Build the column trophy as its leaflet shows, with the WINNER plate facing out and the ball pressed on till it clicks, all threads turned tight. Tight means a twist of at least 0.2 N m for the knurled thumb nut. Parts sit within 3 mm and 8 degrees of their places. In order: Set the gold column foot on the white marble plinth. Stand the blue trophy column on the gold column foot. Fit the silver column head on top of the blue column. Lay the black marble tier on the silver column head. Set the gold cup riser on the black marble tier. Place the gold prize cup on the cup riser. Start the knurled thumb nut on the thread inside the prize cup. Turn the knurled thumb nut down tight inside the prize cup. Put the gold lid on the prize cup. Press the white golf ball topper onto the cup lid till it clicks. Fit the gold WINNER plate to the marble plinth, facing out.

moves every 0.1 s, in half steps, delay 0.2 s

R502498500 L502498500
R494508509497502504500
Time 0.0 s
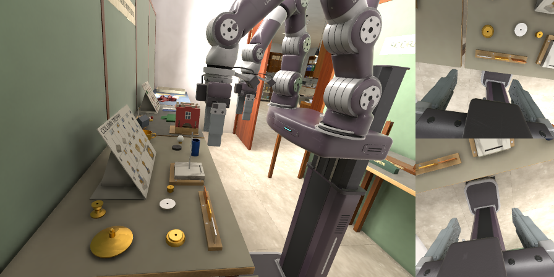C520 R540546448500600500489500599094e575434474 L507543366500600500489500599094e559442381

R482522519494504509500
R465542536490508519500
R448558551487510528500
R441562556488510530500
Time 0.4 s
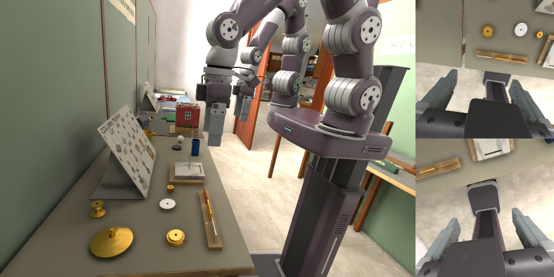C520 R534552452492600495493504600094e572435474 L507543366500600500489500599094e559442381

R445554553495508529500e473542513 Le500498500
R452546548497506528500e509558526 Le498496500
R459542545495504526500e529566532 Le498496500
R464534542498504524500e514552523
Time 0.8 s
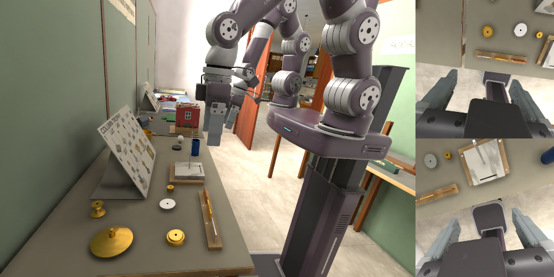C520 R523564462473596490497509600094e566443476 L507543366500600500489500599094e559442381

R466532539500504522500e484536511
R464532540504504521500e460530505
R452542548505504525500e430538505
R440558558506506532500e412564512 Le498496500
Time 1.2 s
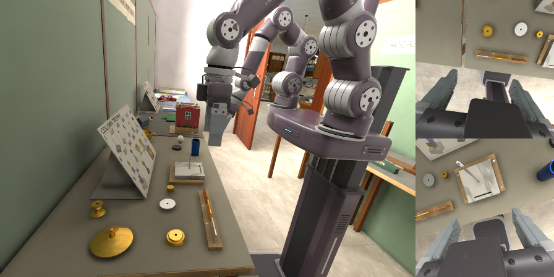C520 R516572470458590491498509600094e563452479 L507543366500600500489500599094e559442381

R440562562508504536500e419580520 Le498498502
R446556559510504534500
R463540546509504526500
R476526532509502518500
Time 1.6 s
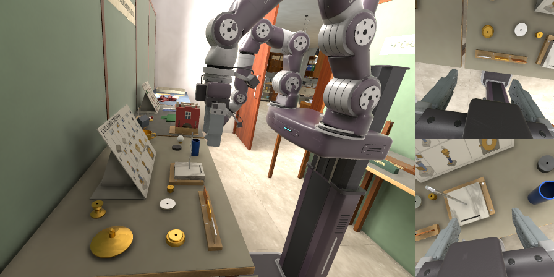C520 R503584481439579497499503600094e547467483 L507543366500600500489500599094e559442380

R489514516506500511500 L504498501
R497504506
hold
hold
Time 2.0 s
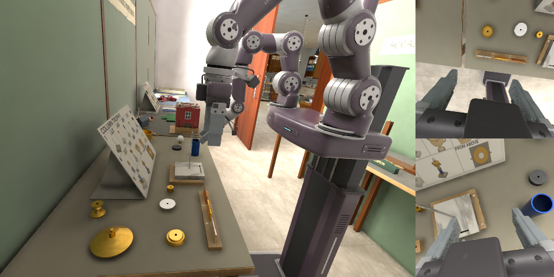C520 R501587484434575499499500600094e543474485 L507543366500600500489500599094e559442381

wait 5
B501498498
B503488489
R502498502 B507473476
B510460465
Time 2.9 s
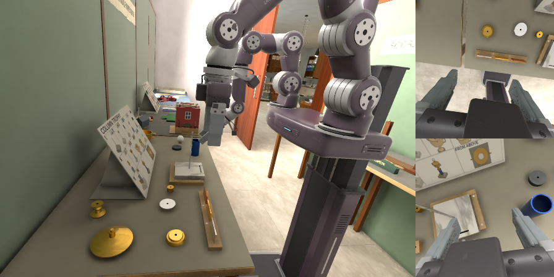C520 R501586486434575501500499600094e543474488 L506543368500600500490500599094e557442383

B511455460
B510459464
B507471474
hold
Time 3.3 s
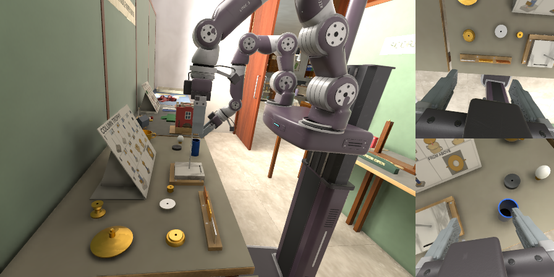C520 R500587513435576506510500600094e543474511 L494543395501600499499501600094e546442405

hold
hold
hold
hold
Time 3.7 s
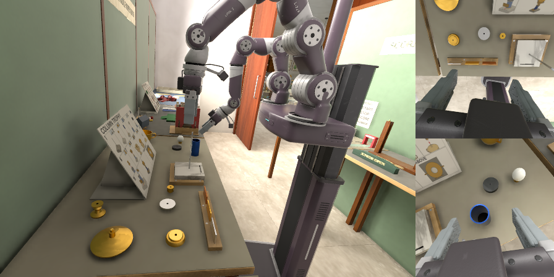C520 R502586519435575509512499599094e544473514 L492543400500600500502500600094e545442409

hold
hold
hold
hold
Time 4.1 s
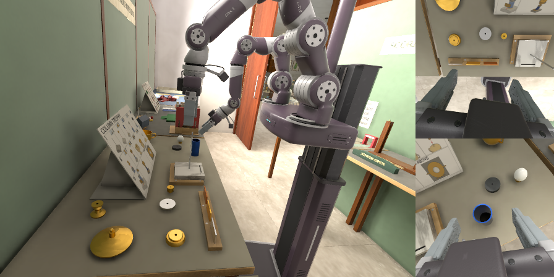C520 R501587520435575508513500599094e543473515 L491543403501600500502500600094e545442409

hold
L501508492499494506484
L503518486498486512500
L505532474499478518500
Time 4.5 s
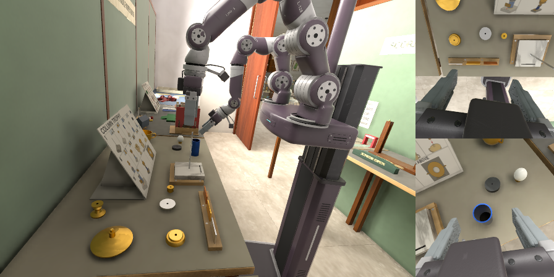C520 R501586520435575508513500599094e543473515 L492543401500600500502500600089e545442409

L505540464498474522500
L504544458498470524500
L504546458497468526500
L504544458497470528500
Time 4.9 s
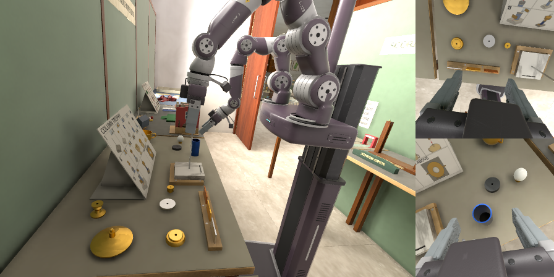C520 R501587520435575508513500599094e543473515 L492550396487599497485501599078e545442406

L505542460497472528500
L504536466498474522500
L503528472499478518500
L502526476497482514500
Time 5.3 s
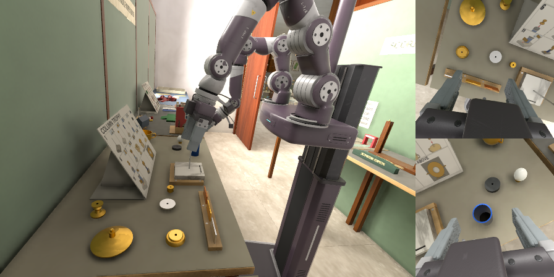C520 R501587520435575508513500599094e543473515 L492560387471595491465498594078e542445402

L504528476495484513500
L506534477495480513500
L506538477495478513500
L506540477496478511500
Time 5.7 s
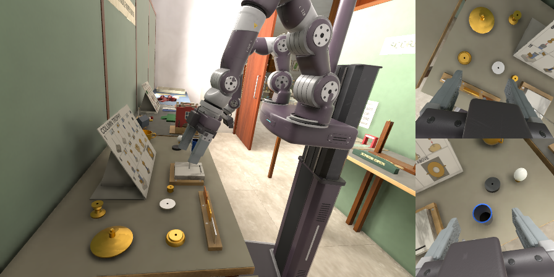C520 R501587520435575508513500599094e543473515 L492566382462592486453495588078e538450399

L504536480496480511500e563570520
Re500500500 L505534485495480507500
L510532488495480507500
L512534490497480507500
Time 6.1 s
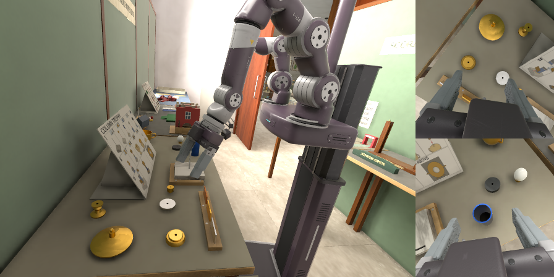C520 R501587520435576508513500599094e544474515 L492575377459588476440493580078e539459399

L506554487495476505500
L501564482491468504500
L501574482485464503500
L503574486483462503500
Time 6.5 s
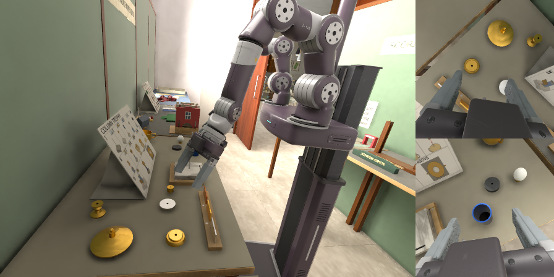C520 R501587520435575508513500599094e543473515 L493585374460585465427493568078e535470400

L506574489483464503500
L506572489485466503500
L501570484487472502500
L498568479489480502500
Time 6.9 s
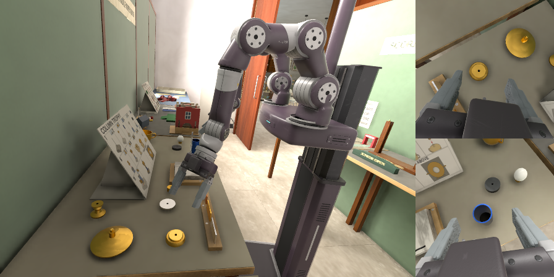C520 R501586520435575508513500599094e544473515 L493601371470579447412498547078e524487405

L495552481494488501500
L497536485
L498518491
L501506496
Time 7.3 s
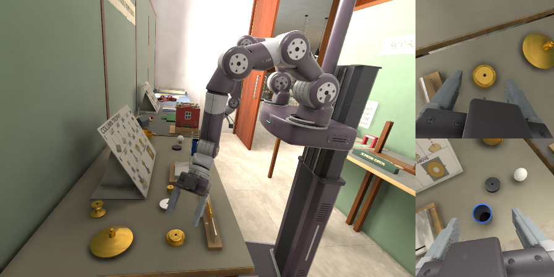C520 R501587520435575508513500599094e544473515 L492612367476576440407500537078e519500405

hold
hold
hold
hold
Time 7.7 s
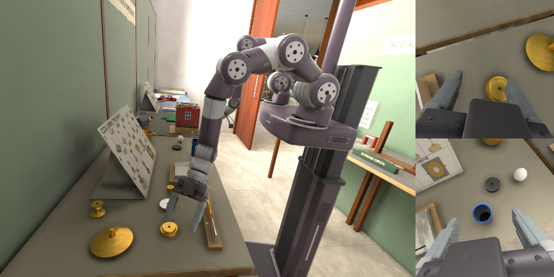C520 R501587520435575508513500599094e544473515 L491613366476576440407500538078e519501404

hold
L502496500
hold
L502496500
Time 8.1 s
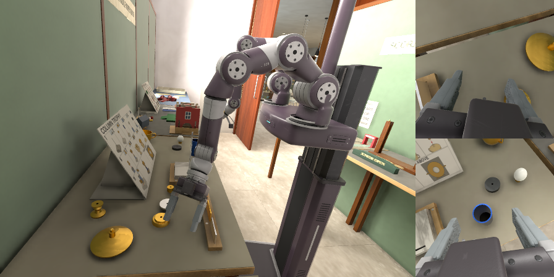C520 R501587520435575508513500599094e544473515 L491613366476576440407500538078e519501404

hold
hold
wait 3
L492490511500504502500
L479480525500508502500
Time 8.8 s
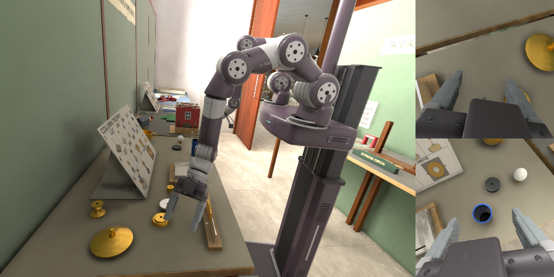C520 R501587520435575508513500599094e544473515 L491613366475576440408500538078e519501404

L464482542500514500500
L456490553500518500500
L455502555500518500500
L460510552500516500500
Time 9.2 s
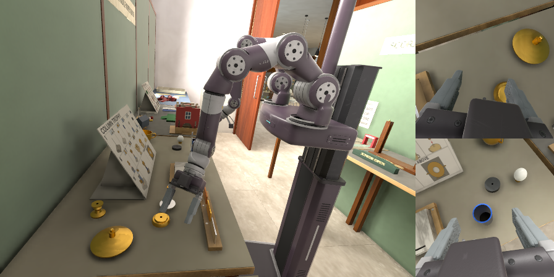C520 R501587520435575508513500599094e544473515 L484610374470576442411500546078e518499410

L468512539500512500500
L481508527500508500500
L492502513
hold
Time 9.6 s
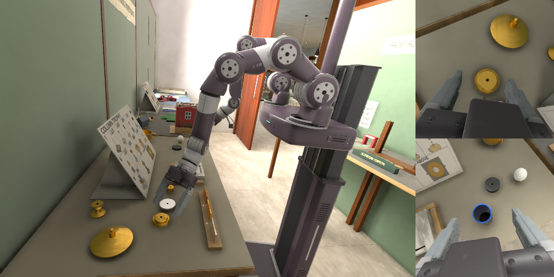C520 R501587520435575508513500599094e544473515 L477612383465576445416500554078e516502415

hold
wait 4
L502500500
hold
hold
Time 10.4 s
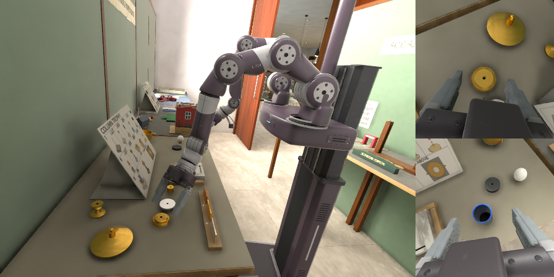C520 R501587520435575508513500599094e544473515 L477612383465576445416500554078e516502416

L502498500
hold
L502500500
L497510493
L492520486
L489528482
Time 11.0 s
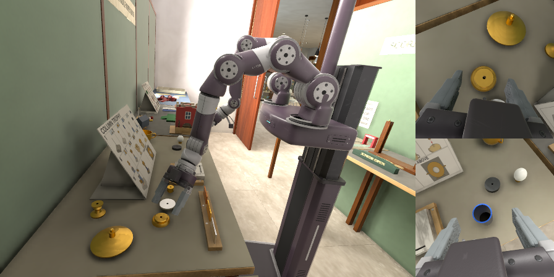C520 R501587520435575508513500599094e544473515 L476614382465576445416500554078e516503415

L489528482
L493522484
L496516491
L499508496
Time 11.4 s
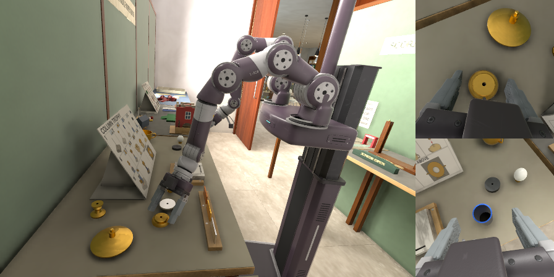C520 R501587520435575508513500599094e544473515 L474619378465576445416500554078e515509413

hold
hold
L502498500500502500460
L502498500500502500460
L502498500500500500460
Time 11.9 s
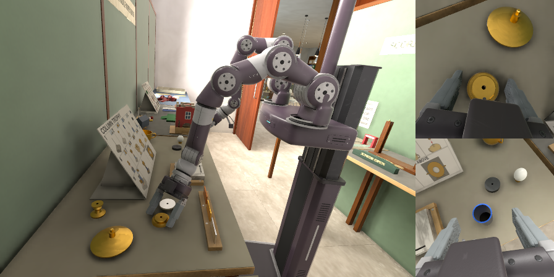C520 R501587520435575508513500599094e544473515 L474620378465576445416500554078e515511412

L502498500500500500490
L502498500500500500490
L502498498500500500490
hold
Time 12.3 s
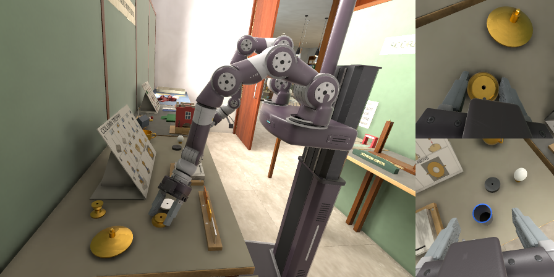C520 R501587520435575508513500599094e544473515 L474620378465576445416500555056e515510412

L502498500
hold
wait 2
L502478500
L501456504502502500500
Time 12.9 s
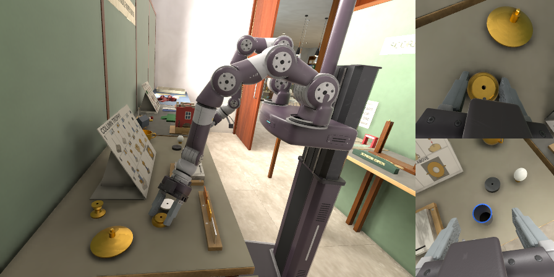C520 R501587520435575508513500599094e544473515 L474620378465576445416500555056e515510412

L503438519502508500500
L506430536500514500500
L507432552500524498500
L506440566502532498500
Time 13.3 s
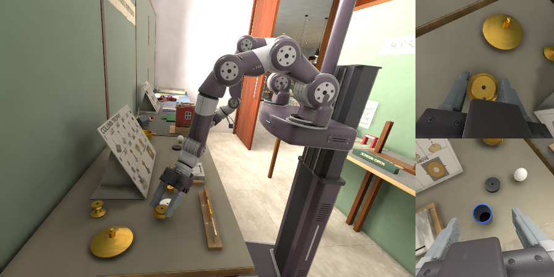C520 R501587520435575508513500599094e544473515 L474608383460576449421500561056e517499414

L507444574502536498500
L508444579502536498500
L508444579502538498500
L510446579502538498500
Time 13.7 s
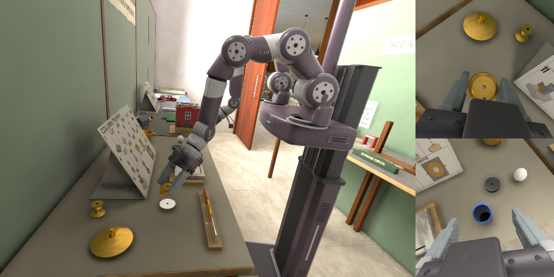C520 R501587520435575508513500599094e544473515 L476597397451577460436500577056e522486420

L510446579500538498500
L508448577500538500500
L508448577502540500500
L510446579502540500500
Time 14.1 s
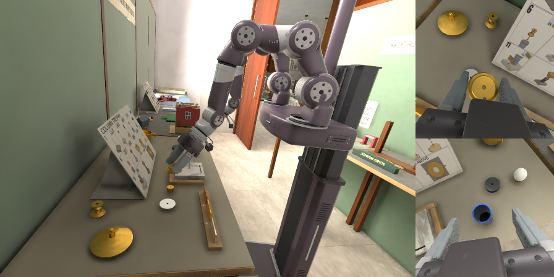C520 R501587520435575508513500599094e544473515 L477585415442578476462500592056e529475425

L510446577500538500500
L510446577500538500500
L510446577502540500500
L510446577502540500500
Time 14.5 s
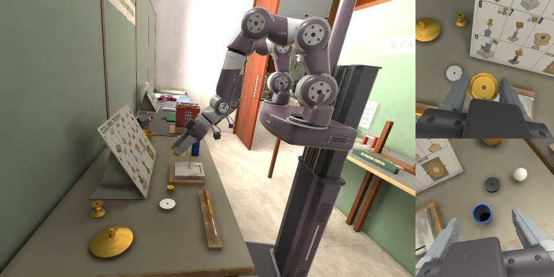C520 R501587520435575508513500599094e543473515 L479576429438578490485500599056e537466429

L510446577502538502500
L510446577502538502500
L515454572502538502500
L520462565502536502500
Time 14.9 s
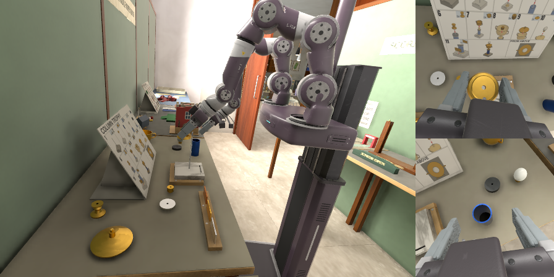C520 R501587520435575508513500599094e543473515 L481564446437577510515500599056e545458430

L529476554502532502500
L535488543502528502500
L533498529502520502500
L527502517500514502500
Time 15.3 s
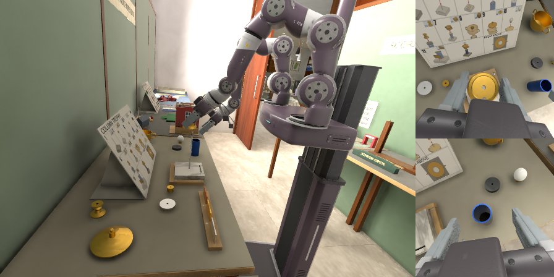C520 R501587520435575508513500599094e543473515 L486560456439576522534500594056e551455431

L517502509500508500500
hold
hold
hold
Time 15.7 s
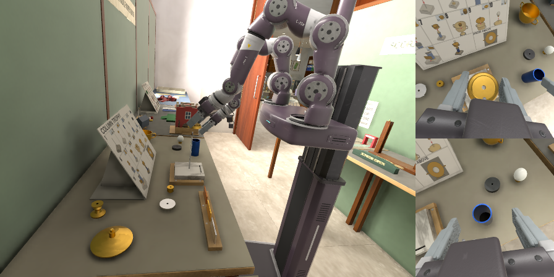C520 R501587520435575508513500599094e543473515 L490561458441576526540500592056e552455431

hold
L496512499
L492524501
L492526501
L498520500
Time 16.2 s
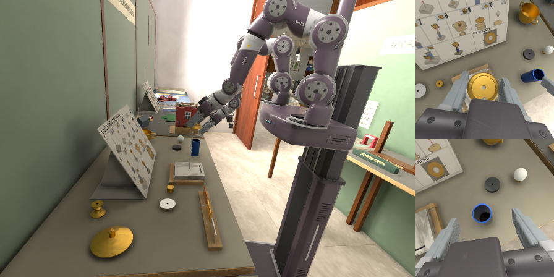C520 R501587520435575508513500599094e543473515 L488564458441576526540500592056e549457432

L502514498
L502512498
L502506498
L502502498
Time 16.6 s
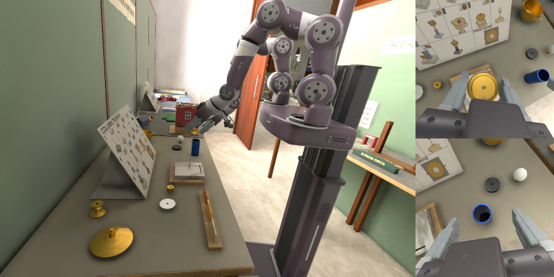C520 R501587520435575508513500599094e544473515 L488567458441576526540500592056e547460433

hold
hold
hold
L502516498
L502538498
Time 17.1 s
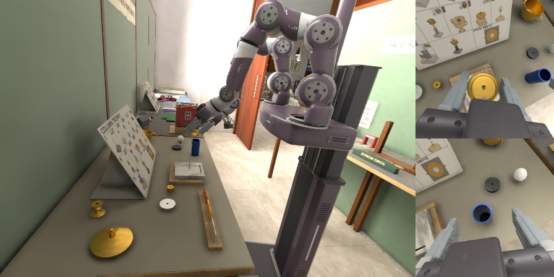C520 R501587520435575508513500599094e543473515 L488568458441576526540500592056e547460433

L502560500
L504576499
L504580499
L504582499
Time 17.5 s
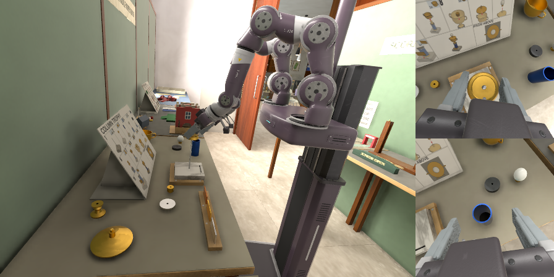C520 R501587520435575508513500599094e543473515 L488577458441576526540500592056e540470436

L504584499
L502582498
L502576498
L505568497
